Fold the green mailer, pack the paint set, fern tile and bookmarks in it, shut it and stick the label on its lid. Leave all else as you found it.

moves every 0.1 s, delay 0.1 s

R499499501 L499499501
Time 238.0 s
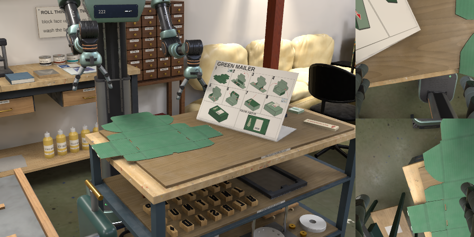C519 R412603646500600500594500533126t500425646i512574647m488574647e385569717 L520630704500600500406500467126t500575645i512426647m488426647e492582779

R503499503501504498500 L495497508498504501500
R509499506503511496500 L489495518495510503500
R513498509505516494500 L485493525493515504500
R514497510505517493500 L483492524492516505500
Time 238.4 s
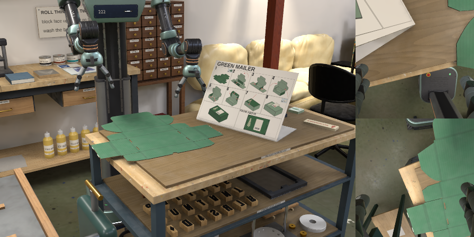C519 R414603647504600503597496523126t500425646i512574647m488574647e385569717 L517629709497600496403496476126t500575645i512426647m488426647e492584784

R514498510505517493500 L480491520492516505500
R514499509506517493500 L477491515492516505500
R514499508506517493500 L475490511492516505500
R513499508506517493500 L474489509492516505500
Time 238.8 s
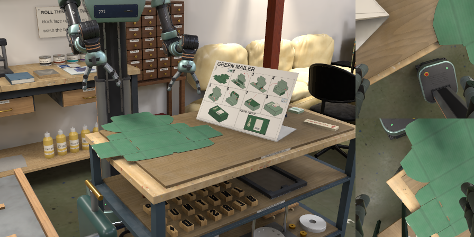C519 R421602651515599509599485498126t500425646i512574647m488574647e385569717 L508625716488598485401488500126t500575645i512426647m488426647e493585798

R513499509506517493500 L473488509492516505500
R513499509506516494500 L473489509492516505500
R514498509506516494500 L473489508492516505500
R514499509507516494500 L473489508493516505500
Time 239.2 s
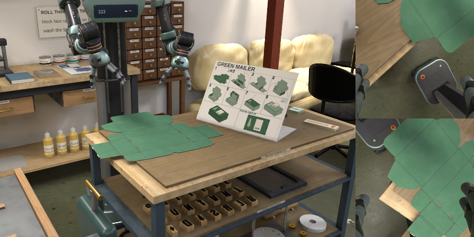C519 R427602655526596512594478472126t500425646i512574647m488574647e384570718 L497621719478595478405483525126t500575645i512426647m488426647e491586806

R513499509508516494500 L473488508493516505500
R513499509509516495500 L473488507492516506500
R513499508509516495500 L473489507492516506500
R514499508510516495500 L473489508492516505500
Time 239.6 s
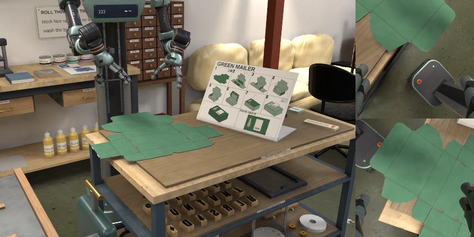C519 R433602658537592516582476449126t500425646i512574647m488574647e384571720 L485616722465590474415481548126t500575645i512426647m488426647e488586810

R513499509510516495500 L473489508492516505500
R513499509510516495500 L472488507492516505500
R513499509511515495500 L472488507492516505500
R513499509511515495500 L472488508492516505500
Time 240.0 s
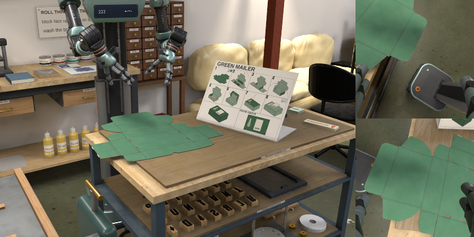C519 R439602661547586520567480428126t500425646i512574647m488574647e384573721 L474611724453584474430482569126t500575645i512426647m488426647e483587813

R513499508511514495500 L473489507492516505500
R513499508511514495500 L474489507492516505500
R513499509512514495500 L473489507492516505500
R513499509512514495500 L472489507493516505500
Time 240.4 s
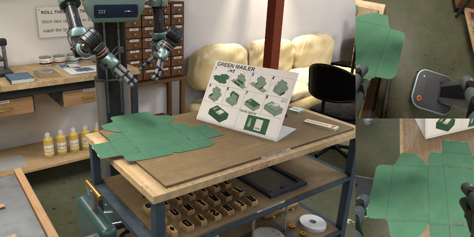C519 R445602665557579523549490413126t500425646i512574647m488574647e384574723 L463607727442578476449487585126t500575645i512426647m488426647e475587813

R513499509512514496500 L472489507493516505500
R513499509512514496500 L473489507492516505500
R509499507509511496500 L480491506494512504500
R504499503
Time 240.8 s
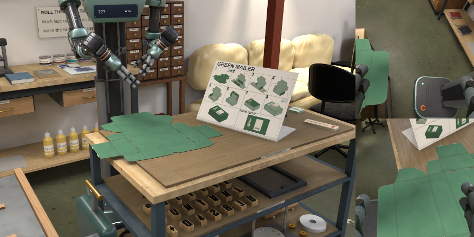C519 R451602668566572523530504405126t500425646i512574647m488574647e385576727 L451602730432571482470495595126t500575645i512426647m488426647e464587810

L498498501499501500500
R500499501
hold
hold
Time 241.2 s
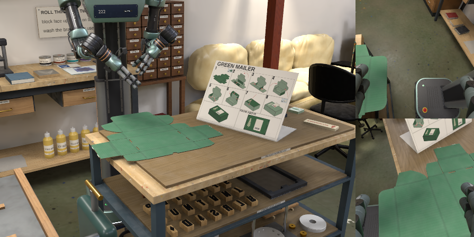C519 R452602668567570523528505404126t500425646i512574647m488574647e384576728 L450601730431570483472496596126t500575645i512426647m488426647e461587809

hold
hold
R499499502 L499499502
hold
R499499502
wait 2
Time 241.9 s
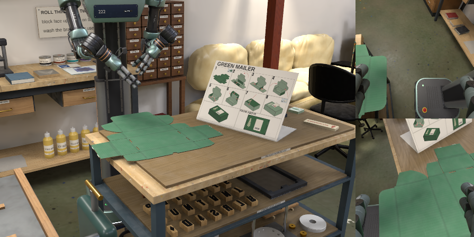C519 R452602669567570523528505404126t500425646i512574647m488574647e384576728 L450601730431571483472496596126t500575645i512426647m488426647e461587809

B501499501
B506494507
B515484517
B525474528
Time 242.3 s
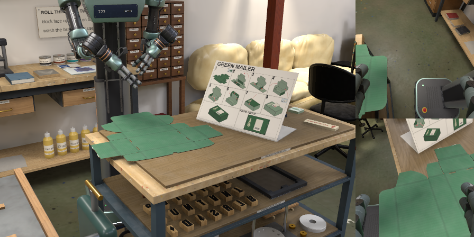C519 R453601668567571524529504405126t500425646i512574647m488574647e384576727 L450601730431570482471496596126t500575645i512426647m488426647e460587809

B534465537
B540460543
B545456548
B546456549
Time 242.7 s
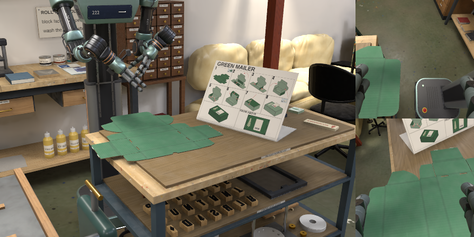C519 R457601654564570531540504408126t500425646i512574647m488574647e383576708 L448601715434570474460496592126t500575645i512426647m488426647e451587796

B542459545
B536464540
B529471533
B519480522
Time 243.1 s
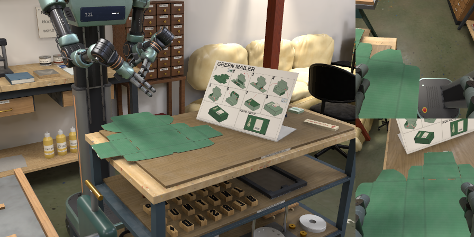C519 R466602638559570539551505414126t500425646i512574647m488574647e386576682 L449602697438571467449496586126t500575645i512426647m488426647e441587779

B509491511
hold
hold
hold
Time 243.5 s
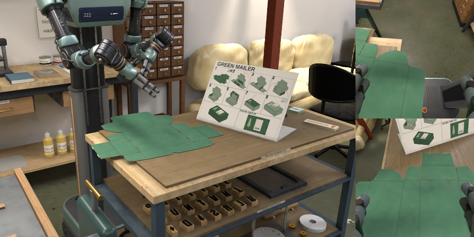C519 R468602636558570541554505416126t500425646i512574647m488574647e387577675 L450601695439571465447496584126t500575645i512426647m488426647e439587774

hold
L499500497
hold
hold
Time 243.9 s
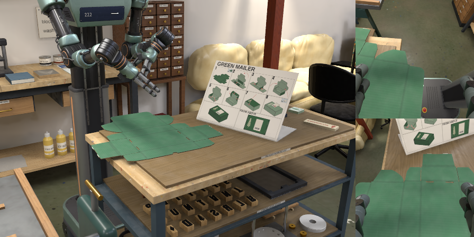C519 R469602637558570541554505416126t500425646i512574647m488574647e388576675 L450602695438570465447496584126t500575645i512426647m488426647e439587774

hold
hold
hold
Lt500501500i500499500m500499500
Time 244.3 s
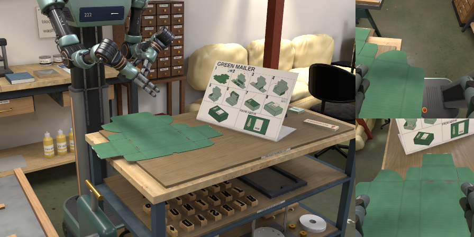C519 R469601637558570541554504416126t500425646i512574647m488574647e387576675 L450601695439570465447496584126t500575645i512426647m488426647e439587774

Lt500507496i500493497m500493497
Lt500516490i500483491m500483491
Lt500522484i500477485m500477485
Lt500520484i500479485m500479485
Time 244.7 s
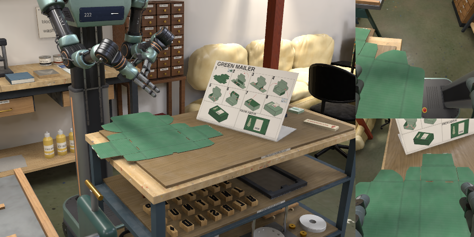C519 R469602636558570541554505416126t500425646i512574647m488574647e388576675 L450602695439570465446496584126t500586639i512415641m488415641e439587774

hold
R499499501
hold
hold
Rt500499499i500501499m500501499
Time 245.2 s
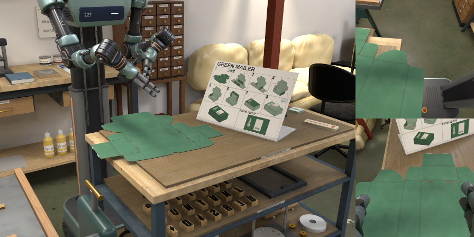C519 R469602636558570541554505416126t500425646i512574647m488574647e387576675 L450601695439571465447496584126t500602626i512398629m488398629e439587774

Rt500493496i500508496m500508496
Rt500483490i500517491m500517491
Rt500477484i500524485m500524485
Rt500480484i500521485m500521485
Ri500513490m500513490
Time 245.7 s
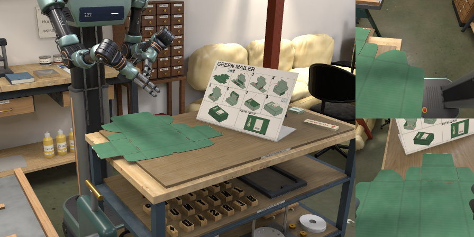C519 R469601636558570541554504416126t500410636i512589639m488589639e387576675 L450601695439571465447496584126t500602626i512398629m488398629e439587774

hold
hold
hold
R499500501 L499500501
R499504501e500505499 L499504501e501505499
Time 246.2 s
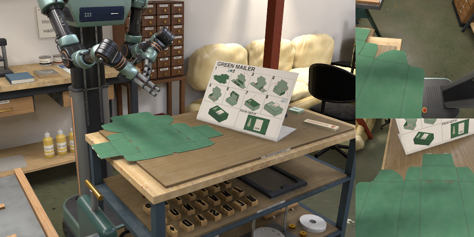C519 R469602636558570541554505416126t500398626i512601629m488601629e387576675 L450601695439571465447496584126t500602626i512398629m488398629e439587774

R499511501e500512499 L499511501e501513499
R499518501e501519499 L500519501e501520499
R500523501e500522499 L500524500e501522500
R500527500e500522500 L500527500e500522501
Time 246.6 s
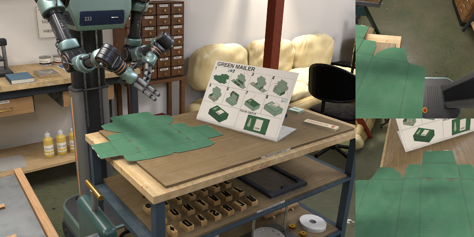C519 R469608636558570541554505416126t500398626i512601629m488601629e387581675 L450608695439571465447496584126t500602626i512398629m488398629e439591774

R499524501e500521499 L499523501e500521501
R499521501e500521499 L499521502e500521500
R499519501e501521499 L499520501e500522499
R499519501e501521499 L499520501e501522499
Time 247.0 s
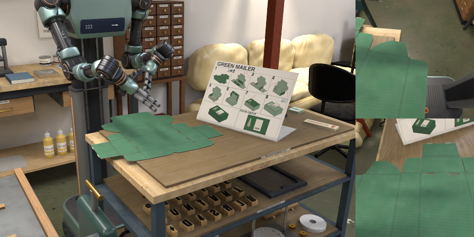C519 R469618636558570541554505416126t500398626i512601629m488601629e387590675 L450618695439571465447496584126t500602626i512398629m488398629e439600775

R499521501e500522499 L499522501e501522499
R500520501e500521499 L499520501e501522499
R500521501e500521499 L500521501e501522499
R499520501e500521499 L500521500e501522499
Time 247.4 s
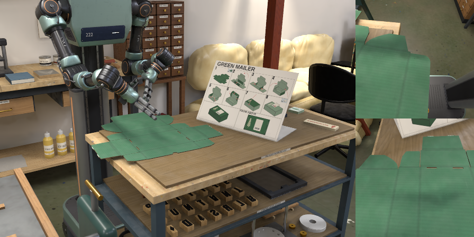C519 R469627636558570541554505416126t500398626i512601629m488601629e387599675 L450627695439570465447496584126t500602626i512398629m488398629e439610775

R499520501e500521499 L499520500e501522499
R499517500e501520499 L499517501e500521498
R499512501e502519498 L499512501e501520497
R499505501 L499505501
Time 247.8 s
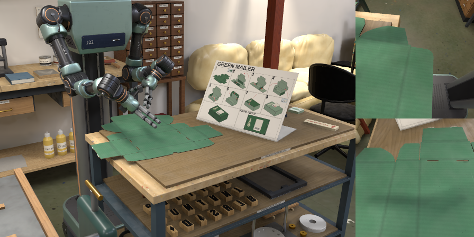C519 R469635636558570541554505416126t500398626i512601629m488601629e387608675 L450635695439571465447496584126t500602626i512398629m488398629e439619775

hold
hold
hold
hold
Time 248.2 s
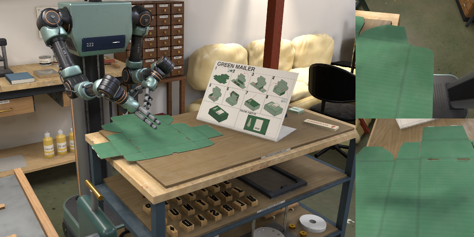C519 R469636637558570541554504416126t500398626i512601629m488601629e387611675 L450636695439570465447496584126t500602626i512398629m488398629e439621774

R501512501 L501512501
R502524502 L502524502
R502530503 L502530503
R502528503 L501529503
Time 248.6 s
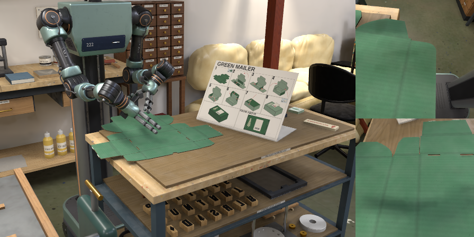C519 R469642637558570541554505416126t500398626i512601629m488601629e387611675 L450642695438570465447496584126t500602626i512398629m488398629e439621776

R501522502 L500523503
R500515501 L499516502
R499511501 L499511501
R499508501 L499508500
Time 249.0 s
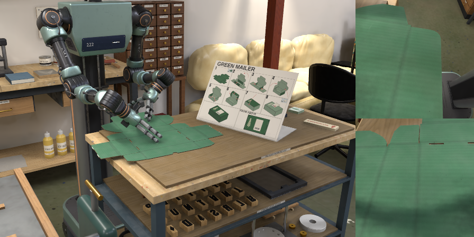C519 R470651637558570541554504416126t500398626i512601629m488602629e387612676 L451651696438570464447496584126t500602626i512398629m488398628e439621780

R499506501 L500506501
hold
hold
hold
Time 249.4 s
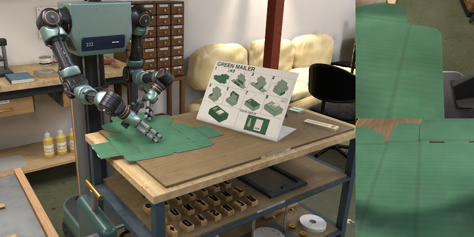C519 R470652637559570539554502416126t500398626i512601629m488602628e386612676 L451652696440571463447499585126t500602626i512398629m488397628e439621781

R494505499 L504503500m500501501
R488506498 L507504500
R483506498 L511504500
R480505498 L512503500m500501501
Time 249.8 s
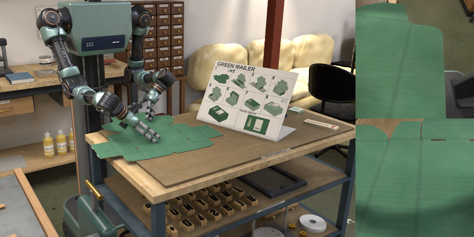C519 R468652637559570539554501416126t500398626i512601629m488603628e385612676 L452652696439570463447500585126t500602626i512398629m488397628e441621781

R478505498 L514503499504498502500m500502501
R475504499 L516503497
R470504500 L519504495m500501501
R467504501 L521504492
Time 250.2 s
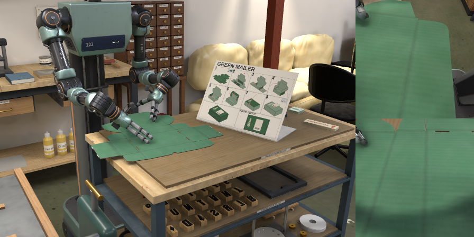C519 R459652636559570539555501416126t500398626i512601629m488603628e379615676 L458652695440571463447500585126t500602626i512398629m488400630e448622782

R464504503m500498502 L523504488m500499499
R461504506 L524504482
R460504510 L527504476
R462504514m500495504 L528504471m500499499
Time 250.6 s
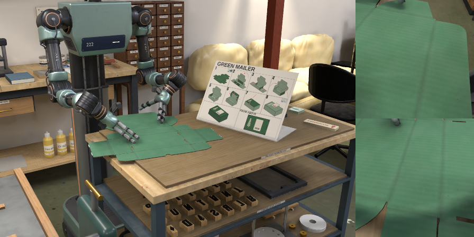C519 R445653637559571539554501416126t500398626i512601629m488606626e367618678 L467652689440571462447500585126t500602626i512398629m488399629e458622777

R464503519m500494505 L527504465
R466503522m500493506 L524504460m500498499
R470504525m500493506 L518504457m500498499
R474504527m500492506 L512503454
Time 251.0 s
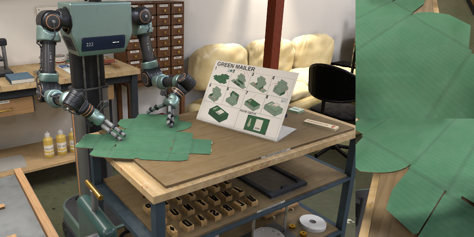C519 R431653644559571539554501416126t500398626i512601629m488605626e352621684 L478652674440571462447500585126t500602626i512398629m488396627e467621763

R480503530 L506502455m500502502
R484503533m500491506 L502502456m500504504
R489504535 L497502459m500505504
R494504534 L494502462m500506505
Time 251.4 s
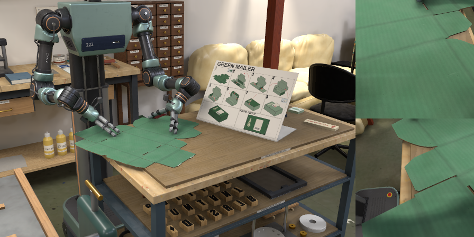C519 R424652655560571538554500416126t500398626i512601629m488602628e341621693 L480653656440571463446499584126t500602626i512398629m488394625e470616744

R498504533 L491503466m500507505
R502504530 L489503471m500505504
R505504528m500494504 L487504475m500504503
R506504525 L486504478
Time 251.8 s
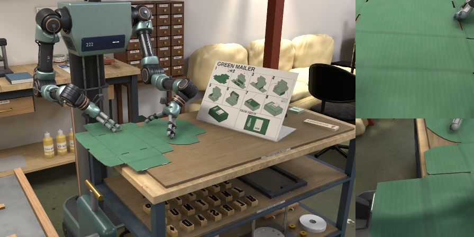C519 R423652667560571537553500415126t500398626i512601629m488602629e340621706 L478652642441571462445499584126t500602626i512398629m488398629e470611732

R507504521 L487504482
R507504519 L487504485
R506504516 L487504488
R505504515m500495504 L488504490
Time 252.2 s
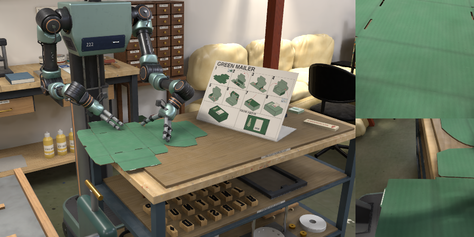C519 R426652674560571537553500415126t500398626i512601629m488602629e346621716 L473652635441571462445500583126t500602626i512398629m488398629e468607726

R503504511 L491504494
Rm500495504
R501504503
Rm500493505
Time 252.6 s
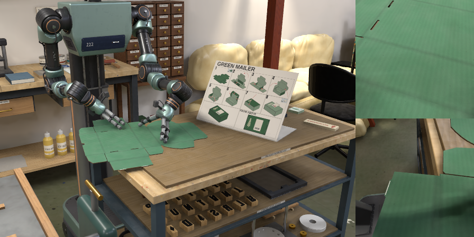C519 R427653677560571538553500415126t500398626i512601629m488604628e349620720 L471652632441571461445500583126t500602626i512398629m488398629e467606724

R500503502 L497502501
R500497502 L497496501
R500489503m500493505 L497489500
R500482503 L498481500m500502502
R500478502m500498502 L499477501m500500501
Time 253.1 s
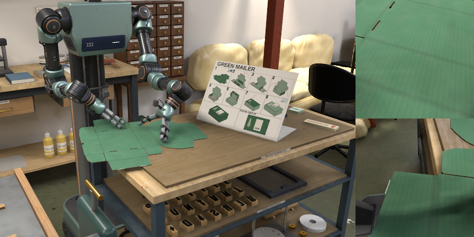C519 R427651677559571539553502415126t500398626i512601629m488599631e350620720 L471651632440571463445497584126t500602626i512398629m488400630e467606723

R500484502m500504498 L499483502m500498499
Rm500505496 Lm500498498
Rm500504497
Rm500502498
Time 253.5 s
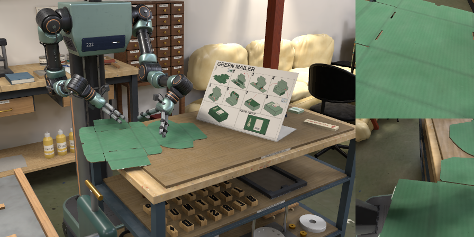C519 R427645677558571540554504416126t500398626i512601629m488600631e351620719 L471644632439571464446496584126t500602626i512398629m488399630e467605722

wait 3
R500499501
hold
hold
R509499482 L500504520500499501500
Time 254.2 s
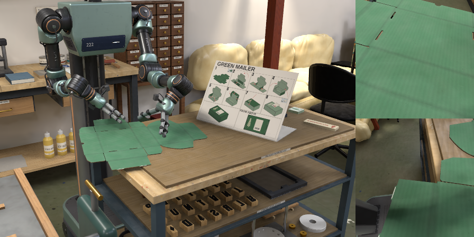C519 R428645677558570541554505416126t500398626i512601629m488602629e352621719 L471645632439571464446496584126t500602626i512398629m488398629e467605722

R519499463 L500508539499498501500
R524498454 L499510549499497502500
R524498455 L497506549
R522498456 L494503548500499501500
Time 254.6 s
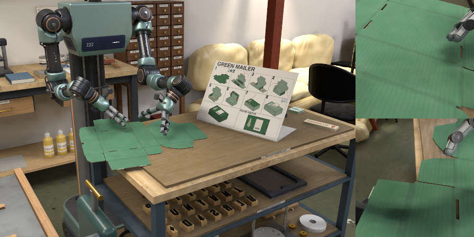C519 R434645665558570541554505416126t500398626i512601629m488602629e356623705 L471647645439570462444496582126t500602626i512398629m488398629e463613734

R522497456 L491501548
R522497455 L489499548
R523498455 L487496547501501500500
R523498456 L486494545501502499500
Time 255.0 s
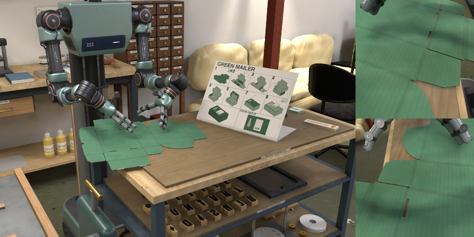C519 R444644646558570541554505416126t500398626i512601629m488602629e365620685 L467648665439569461442496582126t500602626i512398629m488398629e457620752

R521498458 L484493545
R513498474 L483491544500503500500
L484490541501504500500
L489493527
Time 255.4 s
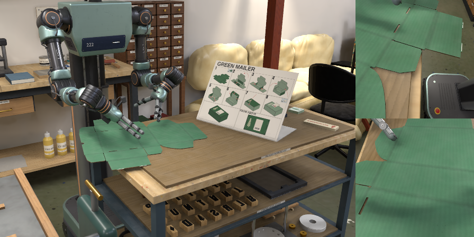C519 R453644630558570541554505416126t500398626i512601629m488602629e374614670 L461645683439570463444496583126t500602626i512398629m488398629e451623768

L495497511500501500500
hold
hold
hold
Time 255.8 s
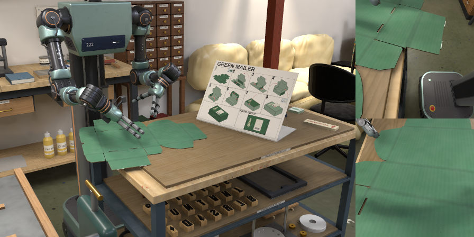C519 R453643630558570541554505416126t500398626i512601629m488602629e374614670 L458643690439571464446496584126t500602626i512398629m488398629e450622774

hold
R498508502 L501509501
R498518502 L503518501
R498520502 L502520501
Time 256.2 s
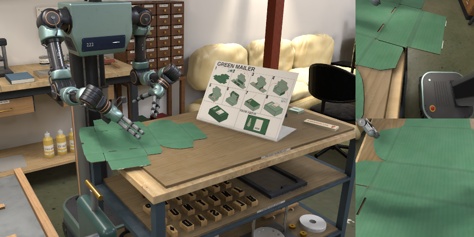C519 R453645630558570541554504416126t500398626i512601629m488602629e373614671 L459645690439571464446496584126t500602626i512398629m488398629e450622774

R499514501 L501514501
R499511501 L500511501
R499508501 L499508501
R499506501
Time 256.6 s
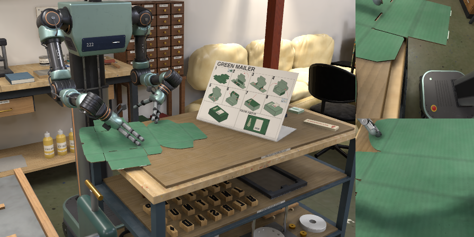C519 R452651630558570541554504416126t500398626i512601629m488602629e373615671 L459651690439570464446496584126t500602626i512398629m488398628e450622775

hold
hold
L500503500
R499504501 L500504500
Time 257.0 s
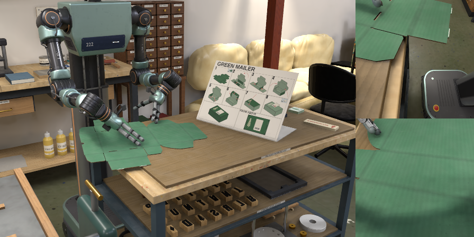C519 R452652630559571539554502416126t500398626i512601629m488603628e373615672 L459652690440571463446499584126t500602626i512398629m488397628e449622776

R499506501 L500506500m500502501
R499508501 L501508500
R497508501 L504508500
R495508501 L508507498m500501501
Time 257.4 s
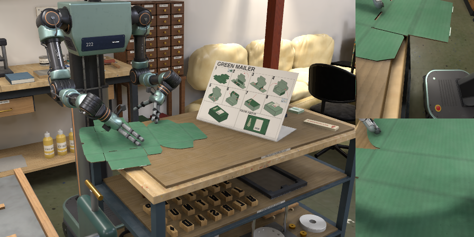C519 R452653630560570539554500416126t500398626i512601629m488603628e373615672 L460653690441571462446501584126t500602626i512398629m488398628e449622776

R493507501 L513507497
R491506502m500497502 L517507495
R489506504 L520506493
R487506505m500496503 L522506492
